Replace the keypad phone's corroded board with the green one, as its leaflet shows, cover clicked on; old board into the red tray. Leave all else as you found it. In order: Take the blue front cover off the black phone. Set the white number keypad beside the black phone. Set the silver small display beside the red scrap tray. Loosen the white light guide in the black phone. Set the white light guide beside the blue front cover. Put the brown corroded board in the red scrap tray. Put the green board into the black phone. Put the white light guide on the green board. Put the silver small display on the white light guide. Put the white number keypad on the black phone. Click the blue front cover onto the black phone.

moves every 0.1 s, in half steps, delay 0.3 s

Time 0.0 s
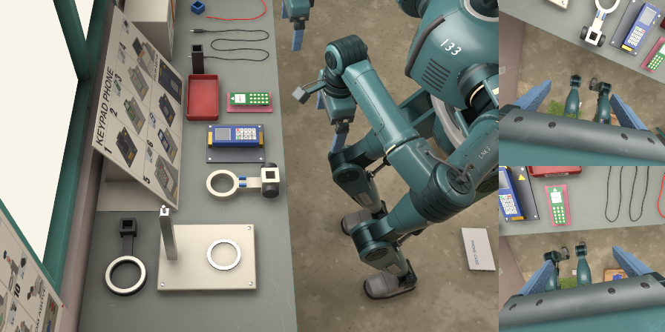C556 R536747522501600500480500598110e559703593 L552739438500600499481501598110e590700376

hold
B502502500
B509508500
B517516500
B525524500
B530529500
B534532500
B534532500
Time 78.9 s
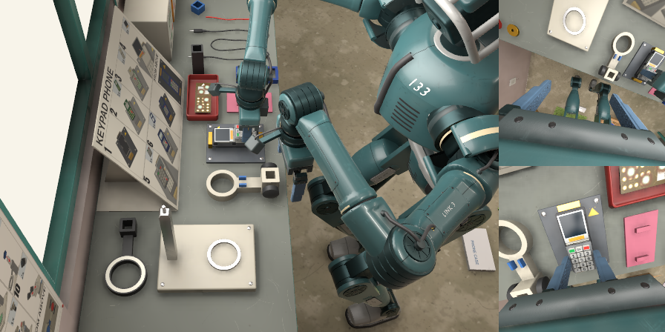C556 R509783469496600505496495600042e523716539 L530739408500600499481501598110e568700346

R503504499
R503502497
hold
R502504496498500499500
R501506498493500497500
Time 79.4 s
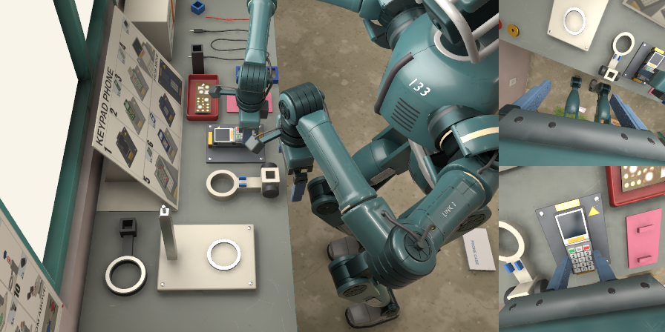C556 R509785469496600505497494600042e522716539 L530739408500600499481501598110e568700346

R500508500490500493500
R500504500492500494500
hold
hold
hold
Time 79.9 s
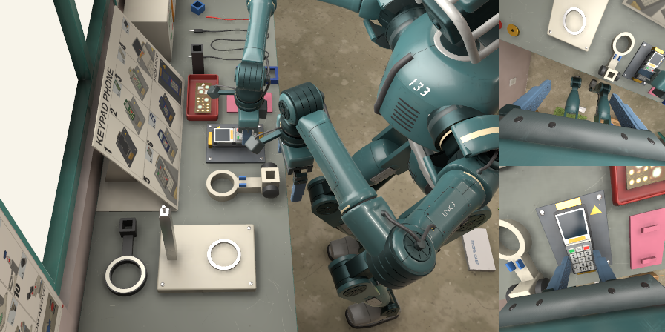C556 R509785468500600500497500600042e523718541 L530739408500600499481501598110e568700346

hold
R500502500500500500511
hold
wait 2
R500486500
R501464503
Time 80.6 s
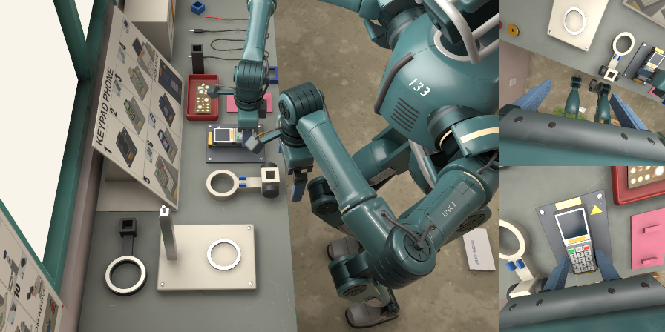C556 R509786468500600500497500600053e523718541 L530739408500600499481501598110e568700346

R503450521
R506448553
R511462582501500498510
R512482598
R513498605
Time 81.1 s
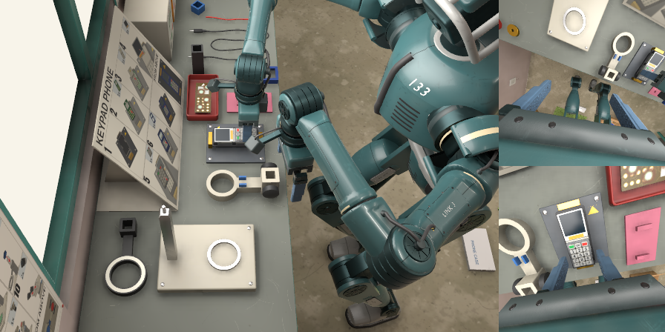C556 R510778472500600500497500600053e526714547 L530739408500600499481500598110e568700346

R512502607500500500500
R515500606
R515500606
R513504605
R513508605
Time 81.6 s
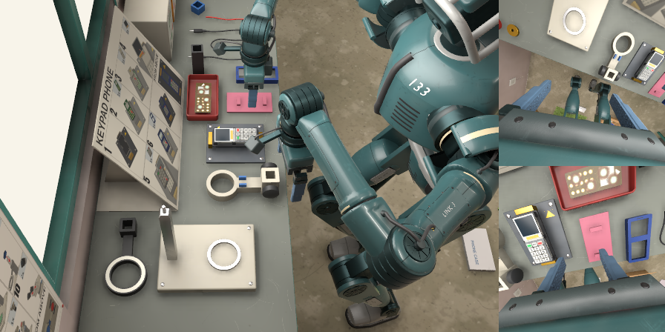C556 R513774498500600499497501600063e542715571 L530739408500600499481500598110e568700346

R511528591
R508556570
R505566542
R501552516
R501532503
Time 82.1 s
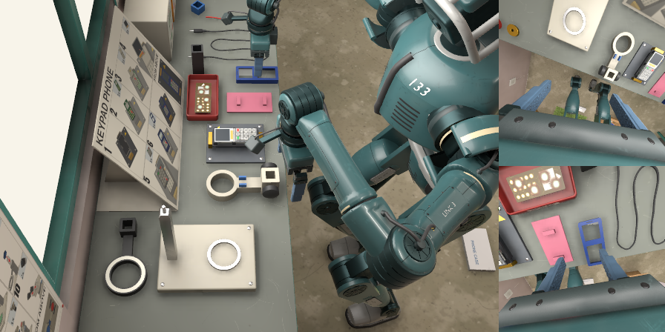C556 R517779525500600499497501600063e563718585 L530739408500600499481501598110e568700346

hold
hold
hold
R498510499
R498520499500498500500
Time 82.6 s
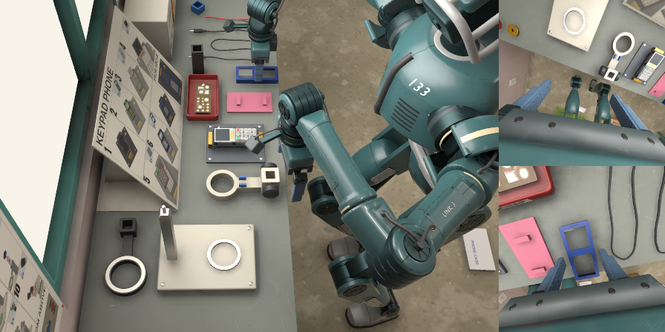C556 R517788528500600500497500600063e564719585 L530739408500600499481501598110e568700346

R500522500
R500520500
R500514500
R500508500
hold
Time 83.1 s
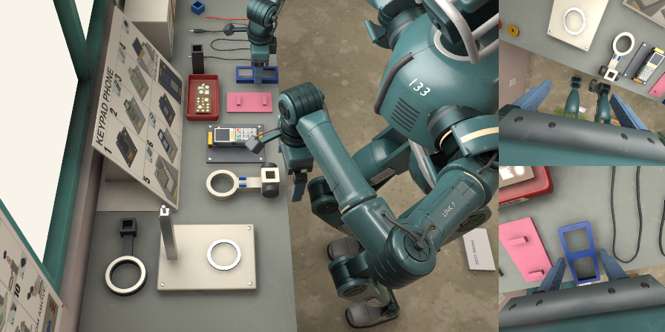C556 R517792528500600500496500600063e563720585 L530739408500600499481501598110e568700346

hold
R500500500500500500460
R500500500500500500460
R500500500500500500460
R500500500500500500490
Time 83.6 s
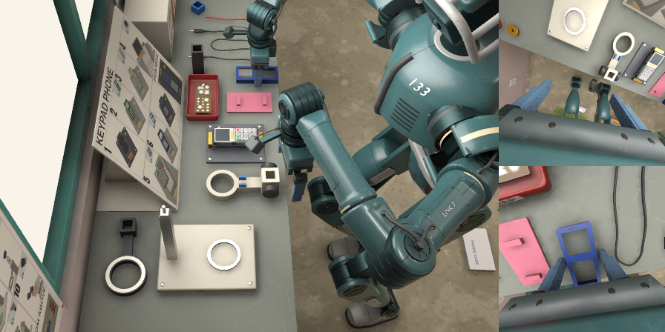C556 R517794528500600500496500600063e563720585 L530739408500600499481501598110e568700346

R500496500500500500490
R500482500500500500490
R500460500
R500430496
R497412483
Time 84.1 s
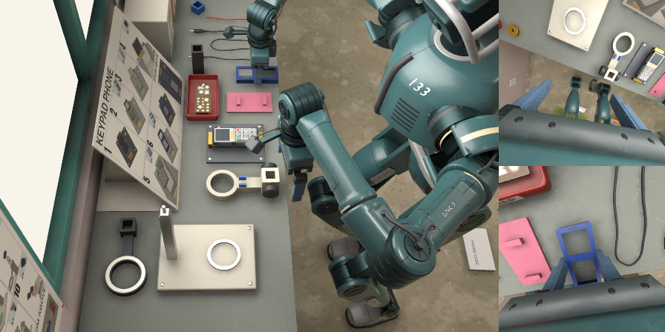C556 R517793528500600500496500600052e563720585 L530739408500600499481501598110e568700346

R490426451502500501500e459478479 Le500502500
R480456418e423478456
R475482401e409484440
R476496394502500501500e407488429
R477500392e411490417
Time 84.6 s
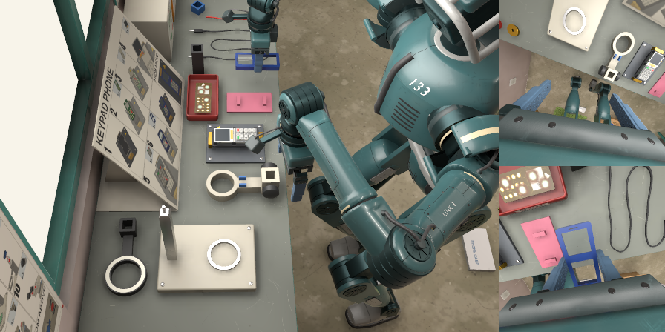C556 R515776521499600500496500600052e555715581 L530739408500600499481501598110e568700346

R476500390502500501500e419490414
R477500392
R476500394501500503500
R476502394501500503500
R478508400
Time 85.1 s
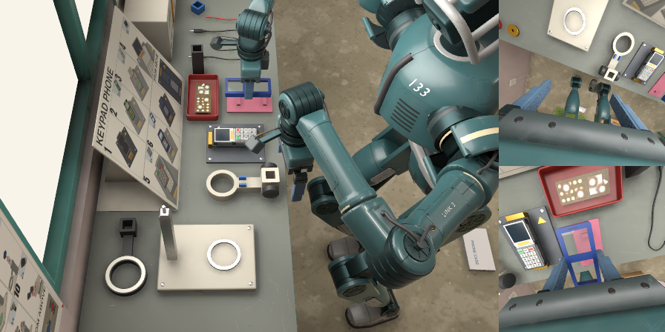C556 R509775492500600503496497600052e532713559 L530739408500600499481501598110e568700346

R484526429
R491540463499500502500
R496530489
hold
R500500500
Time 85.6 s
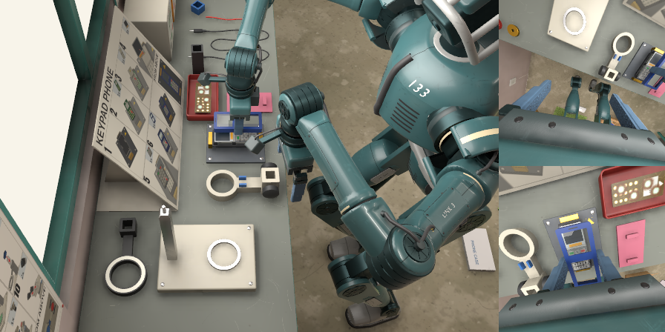C556 R504778469499600504496496600052e522715538 L530739408500600499481501598110e568700346

hold
R500502500
R499510502502500501500
R499518502
R500518500
R500510500
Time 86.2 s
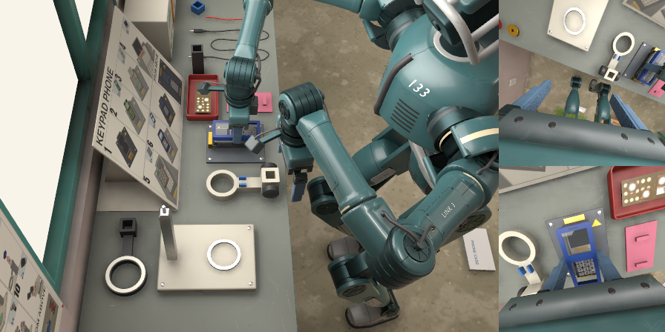C556 R503781468498600504496496600052e522716538 L530739408500600499481501598110e568700346

R499504502
R497502503
R497502503
R499504502
R500510500497500497500
